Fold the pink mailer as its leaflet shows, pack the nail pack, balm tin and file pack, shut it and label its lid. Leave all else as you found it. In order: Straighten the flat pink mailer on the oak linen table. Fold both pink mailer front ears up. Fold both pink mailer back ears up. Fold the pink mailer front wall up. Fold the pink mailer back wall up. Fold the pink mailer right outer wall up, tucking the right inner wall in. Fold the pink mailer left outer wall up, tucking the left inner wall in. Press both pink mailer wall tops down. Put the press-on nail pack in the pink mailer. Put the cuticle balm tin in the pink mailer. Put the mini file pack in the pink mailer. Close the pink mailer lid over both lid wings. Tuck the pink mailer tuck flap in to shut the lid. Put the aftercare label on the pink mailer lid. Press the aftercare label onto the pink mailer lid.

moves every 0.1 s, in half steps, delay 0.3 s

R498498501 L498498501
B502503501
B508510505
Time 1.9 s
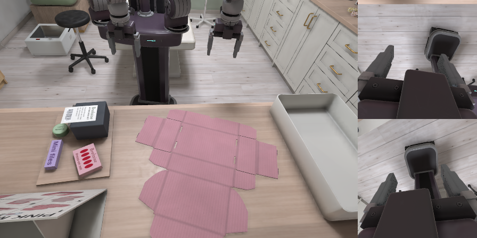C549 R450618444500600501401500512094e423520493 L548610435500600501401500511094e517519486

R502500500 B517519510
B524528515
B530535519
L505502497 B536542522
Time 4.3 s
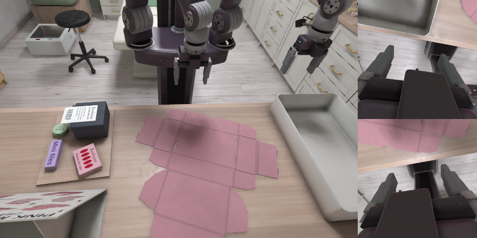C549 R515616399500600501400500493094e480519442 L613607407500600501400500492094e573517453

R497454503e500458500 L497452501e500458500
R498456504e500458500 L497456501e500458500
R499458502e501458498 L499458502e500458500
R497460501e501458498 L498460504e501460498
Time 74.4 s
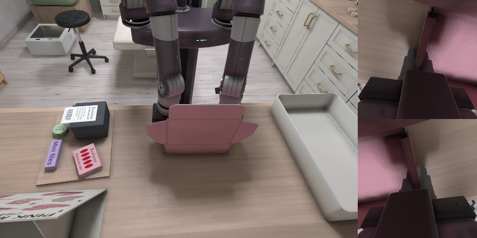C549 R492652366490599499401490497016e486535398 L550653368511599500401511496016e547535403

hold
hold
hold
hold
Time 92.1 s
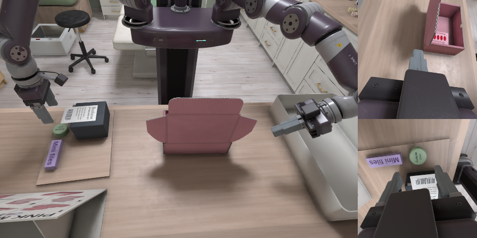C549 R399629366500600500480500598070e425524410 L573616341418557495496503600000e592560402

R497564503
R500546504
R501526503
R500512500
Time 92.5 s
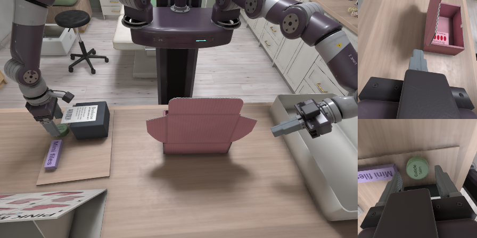C549 R397649366500600501480499598070e421539405 L573616341418558495496503600000e592559402

hold
hold
R501498503498500499472
hold
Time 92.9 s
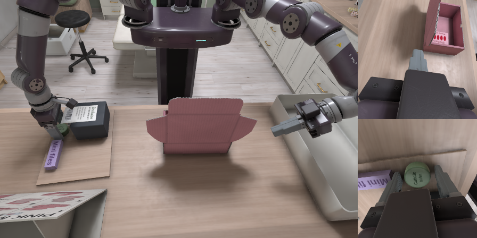C549 R397653366500600500480500598070e420542404 L573616341418557495496503600000e592559402

hold
hold
hold
hold
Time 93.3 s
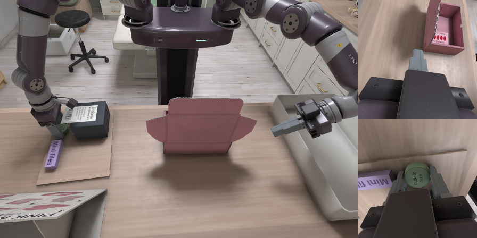C549 R398653366501600500480500598050e420542404 L573616341418557495496503600000e592560402

R499492502
R499476502
R496456500
R486430498
R477412496
R484410497502500501500
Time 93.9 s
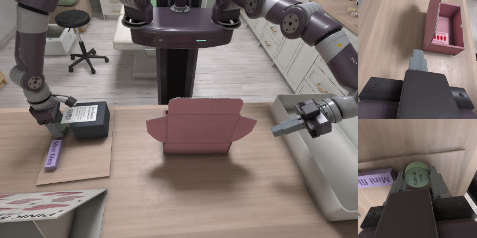C549 R397650366500600499480501598050e420540405 L573616341418557495496503600000e592560402

R496420500
R502452501
R501482503
hold
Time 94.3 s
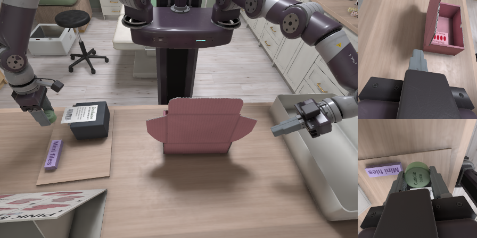C549 R394631365500600499480500598050e422527410 L573616341418557495496503600000e592560402

hold
R539498502500502500500
R579496505500504500500
R602494507500504500500
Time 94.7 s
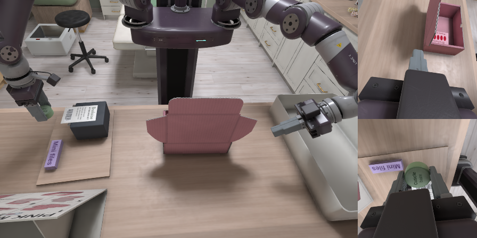C549 R394629365500600500480500598050e423526410 L573616341418557495496503600000e592560402

R613494508499506497500
R617496508499506497500
R617496508501506498500
R617494508501506498500
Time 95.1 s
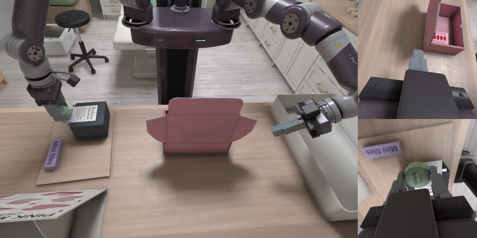C549 R411628366499600500483500598050e430522410 L573616341418557495496503600000e592560402

R619496508
R619496508499504497500
R617496508499506497500
R617496508499506497500
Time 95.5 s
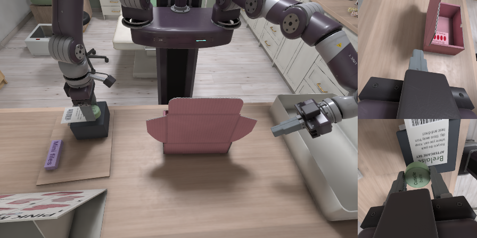C549 R436628367499600500487500599050e445516409 L573616341418557495496503600000e592560402

R617496508501506498500
R618496510501506498500
R618496510500506496500
R617496509500506496500
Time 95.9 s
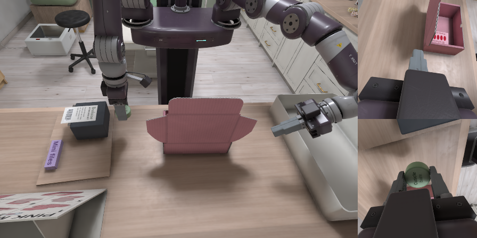C549 R462627368499600500491500600050e459514410 L573616341418557495496503600000e592560402

R617496509
R617496509501502498500
R615500509499502497500
R606518509e564526494 Le499506502
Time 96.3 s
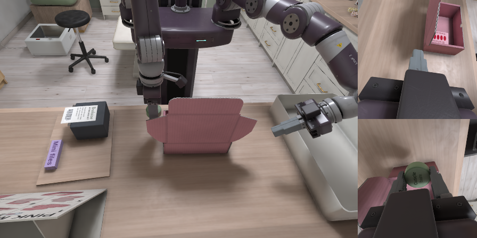C549 R487627369499600500496500600050e474514411 L574616341418557495496503600000e592560402

R589538508
R555556505
R522570501
R504578500
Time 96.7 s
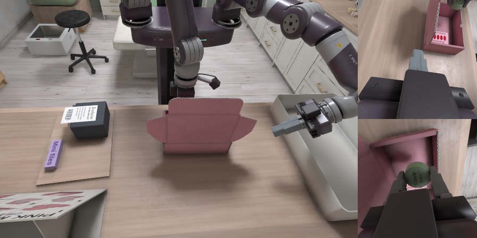C549 R511629371499600500497500600050e488518411 L574616341418557495496504600000e592560402

R497578501
R497562501
R497546501
R497528501
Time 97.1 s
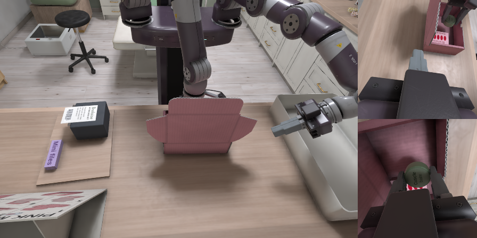C549 R516645371500600500497500600050e495529407 L574616341418557495496504600000e592560402

R497514501498500499510
R498506504500500500507
hold
hold
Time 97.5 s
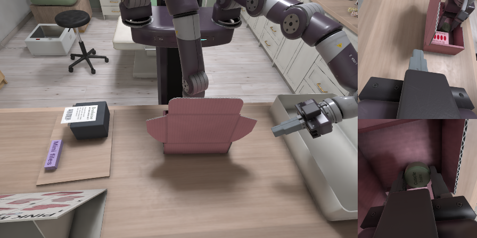C549 R516654371500600500497500600050e497537404 L574616341418557495496503600000e592560403

hold
R497498501
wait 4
R497498501
hold
hold
R497474503
R497448503
R497422501
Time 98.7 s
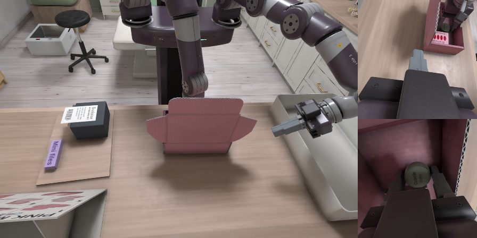C549 R516655371500600500497500600057e497538403 L574616341418557495496503600000e592560402

R493408501
R470418497
R442440493
R412460486499490502500
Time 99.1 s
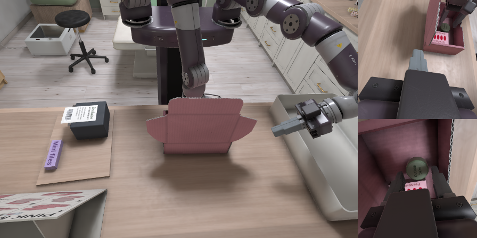C549 R516645371500600500497500600057e495530406 L574616341418557495496503600000e592560402

R392472481499478502500
R381480481498464504500
R379486480498452504497
R381490476498448505500
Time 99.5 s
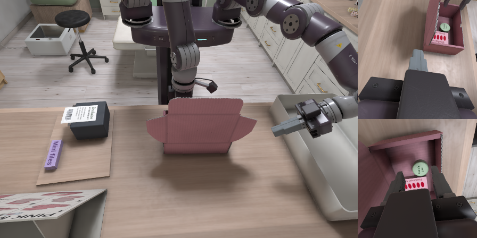C549 R505631369500600499493501600057e486519410 L574616341418557495496503600000e592560402

R382494474498448505500
R380496474498448505500
R379496471496448505500
R380498469496446505500
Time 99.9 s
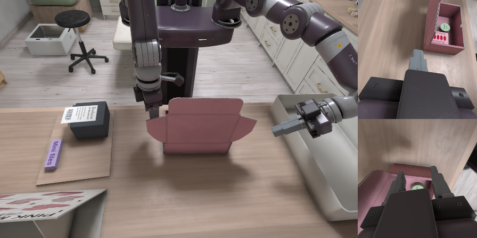C549 R480628365500600498462502592054e471515408 L574616341418557495496503600000e592560403

R382500470498446505500
R383500468498448505500
R384500465496448505500
R382502464496448505500
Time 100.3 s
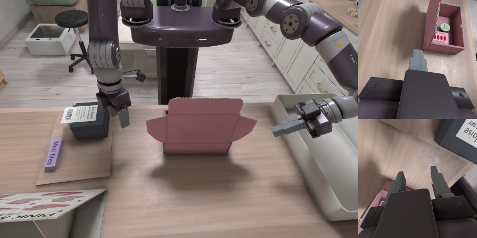C549 R451627358500600495425503567054e453517406 L574616341418557495496504600000e592560403

R383502462496448505500
R384502460496448505500
R389504460495448506500
R406504466496448505500
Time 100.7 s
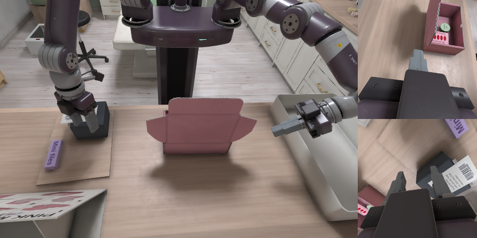C549 R429627351500600493407503537054e442522404 L573616341418557495496503600000e592560403

R428502474498450505500
R458500485498470505500
R486500496497490503500
hold
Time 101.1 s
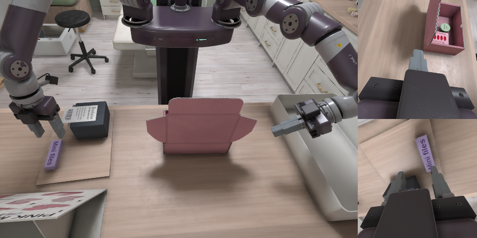C549 R406628343502600490400502499054e430533401 L573616341418558495496503600000e592560403

hold
hold
hold
R500498500
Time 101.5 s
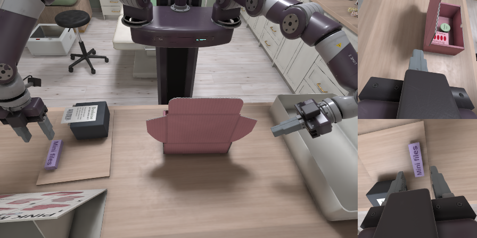C549 R401629341502599489401500485054e427536401 L573616341418557495496503600000e592560403

R502498501
R502498501
hold
hold
hold
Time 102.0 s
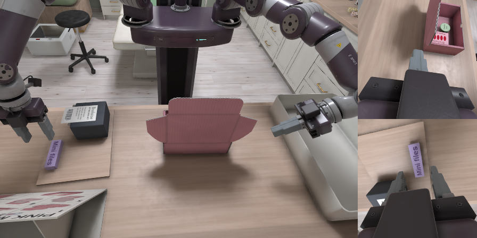C549 R401629340502599489401500485054e427537401 L573616341418557495496503600000e592560403

R502536505
R503574508
R501586507
R500578504500500500500
R500562504
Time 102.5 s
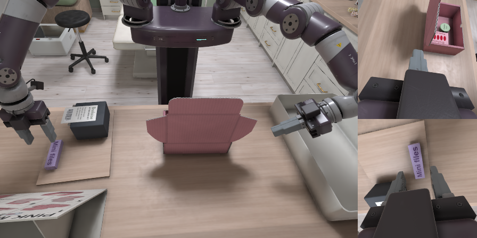C549 R402634341502599489401500485054e427538400 L573616342418557495496504600000e592560402

R500546504
R501528503
R501512503
R501502503
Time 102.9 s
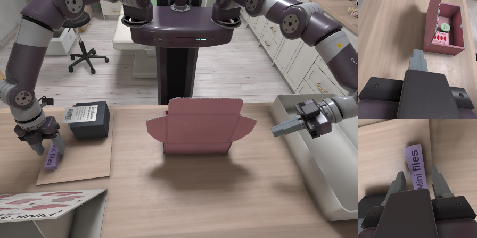C549 R402650341502599490401500485054e425550398 L573616341418558495496503600000e592560403

R501500503
hold
R501498503500500500468
hold
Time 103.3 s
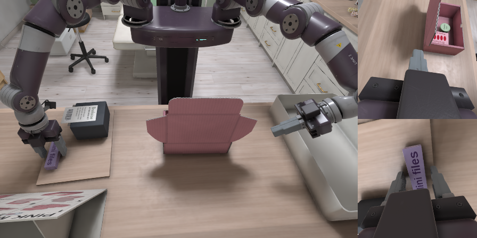C549 R402653341502599489401500485054e425553397 L573616341418557495496503600000e592560403

hold
hold
hold
R500496500
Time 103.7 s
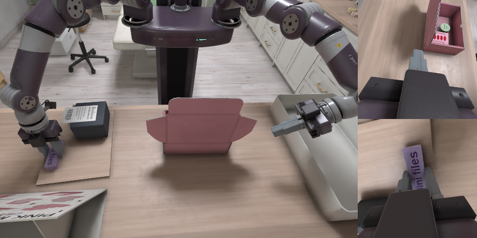C549 R402653341502599490401500485031e425553397 L573616341418557495496503600000e592560403

R499484502
R501466503
R501442503
R501420503
R501412503
R501416503
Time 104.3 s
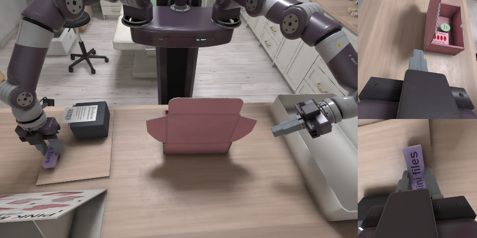C549 R402648341502599489401500485031e425550398 L573616341418557495496503600000e592560403

R501438503
R499470502
R499492502
hold
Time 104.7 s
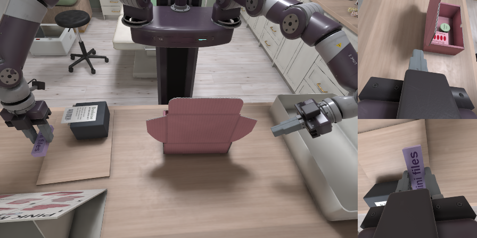C549 R402631341502599489401500485031e427538401 L573616341418557495496503600000e592560403

hold
hold
hold
R500496504
hold
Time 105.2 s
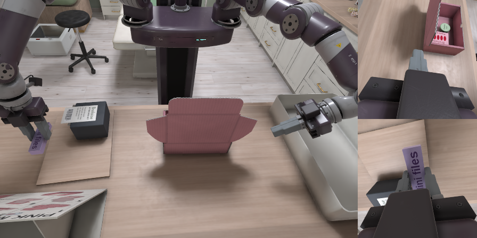C549 R402629341502599490401500485031e427536401 L573616341418557495496503600000e592560402

R501498503
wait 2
R538496517500502500500
R576496535500504500500
R603492545500504500500
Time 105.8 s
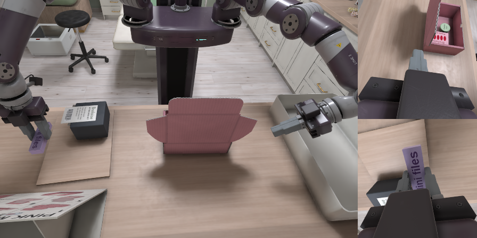C549 R402629341502599490401500485031e427536401 L573616341418557495496503600000e592560403

R616492549501504498500
R621494549501504498500
R622496547501504498500
R622496545501504498500
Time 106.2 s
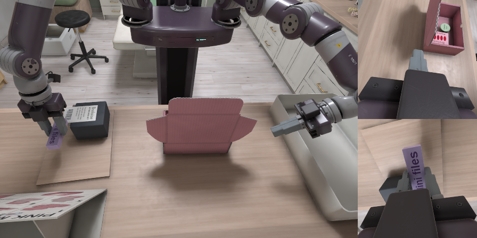C549 R415628347501599489401500488031e435527404 L573616341418557495496503600000e592560403

R622494541501504498500
R624494537502504496500
R626496531502504496500
R627496521501504498500
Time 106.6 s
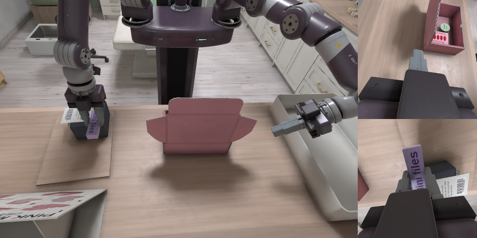C549 R442628356500599489400499491031e449517408 L573616341418557495496503600000e592560402

R628496513501504498500
R627496505501504498500
R627498501500504496500
R618514501
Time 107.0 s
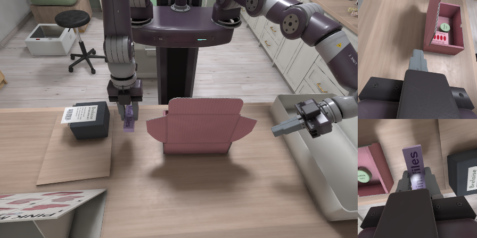C549 R468627362500599489400499494031e465514410 L574616341418557495496503600000e592560402

R603534501
R565556501
R528572502
R505578502
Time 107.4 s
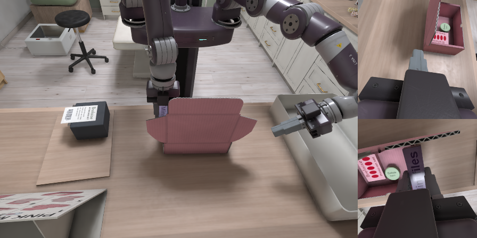C549 R495628362500599490400499497031e480517410 L574616341418557495496504600000e592560402

R499576502
R497562501
R499544502
R499528502
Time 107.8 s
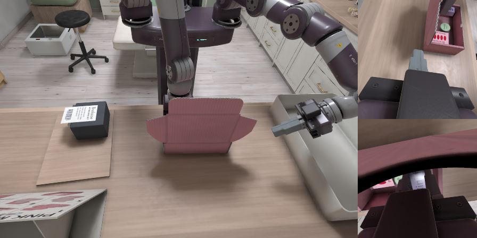C549 R504645362500599490400500497031e488531404 L574616341418557495496503600000e592560402

R498516504500500500510
R497506503500500500506
hold
hold
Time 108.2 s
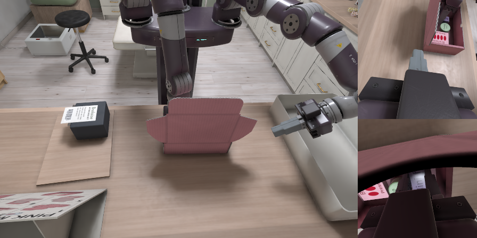C549 R504653362501599490400500497031e489536402 L574616341418557495496503600000e592560403

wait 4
R497498501
R496498500
hold
hold
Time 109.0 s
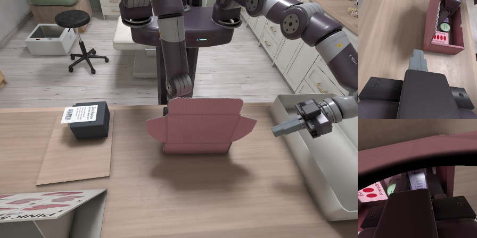C549 R504654362500599490400500497037e489537402 L574616341418557495496503600000e592560402

hold
R499476502
R499450502
R498424504
R495412502496500498500
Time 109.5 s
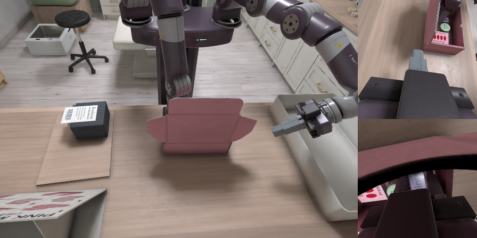C549 R504654362500599490400500497037e489537401 L574616341418557495496503600000e592560402

R484426501480502491500
R472448505464506483500
R468464507463506481500
R474470508470504484500
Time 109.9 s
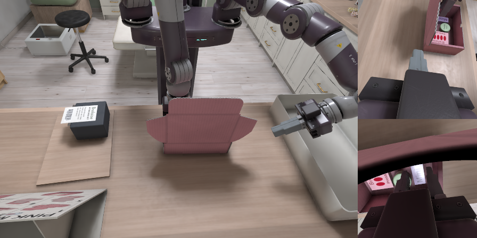C549 R504640362501599488400501497037e486526406 L574616341418557495496503600000e592560402

R477474507475504487500
R478480510478504490500
R485490509487504494500
R493498506
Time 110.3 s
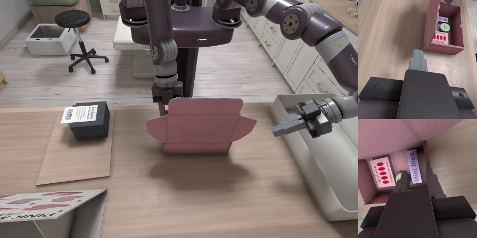C549 R498631362512592463401512499037e478519420 L574616341418557495496503600000e592560402

hold
Re499508506
R497498503499500502503
R484484506485504495500
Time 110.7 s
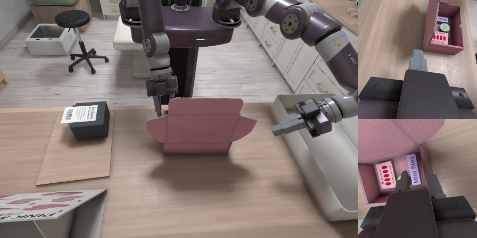C549 R495628363515587453402517500037e473522431 L574616342418557495496503600000e592560402

R464470508465508486500
R447464506452498485500
R435468499445480490500
R445474501451462491500
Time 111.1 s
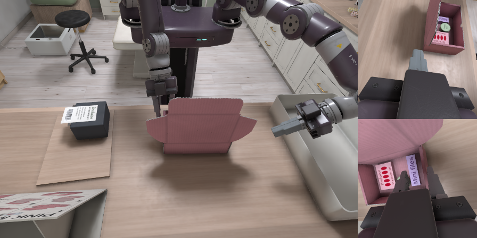C549 R494627363515585449402518500040e471525436 L574616341418557495496503600000e592560402

R448474503465454495500
R443476505478452501500
R438478500485450504500
R440482492489448506500
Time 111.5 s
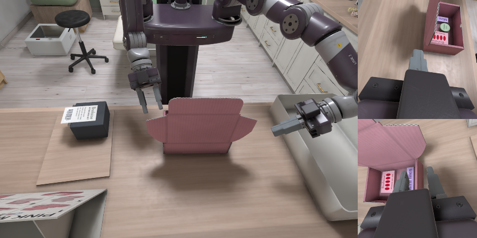C549 R483620364532560426405524479040e462524439 L574616342418557495496503600000e592560402

R445484477490444508500
R459486464491440509500
R486492454491436511500
R514496451491434511500 L492498503
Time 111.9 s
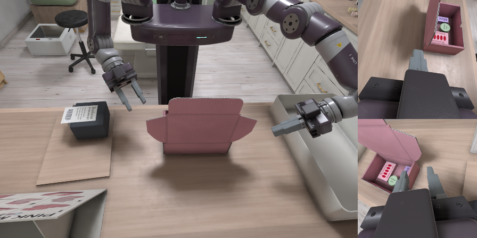C549 R470615363556551435420516443040e448525432 L574616342418557495496504600000e592560402

R537496458491434511500 L476500509502502501500
R545496468491434511500 L466500513504502500500
R539498483489436510500 L469498510504500500500
R527498493490448507500 L479496508504500500500
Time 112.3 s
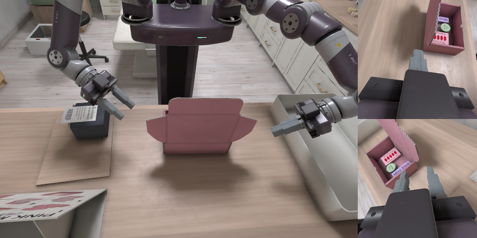C549 R468613351579553469461504408040e440534413 L572616341418557495496503600000e591557402

R513498500494474504500 L490498507
R504498502497494501500
hold
hold
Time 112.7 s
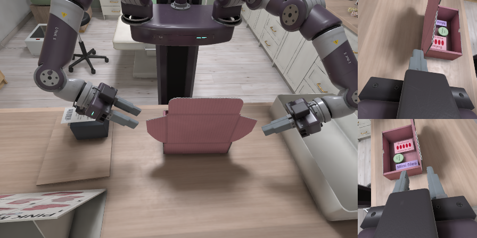C549 R475612347582557499500497400040e442541404 L567617343418558497496500600000e588553402

hold
hold
R502498501
hold
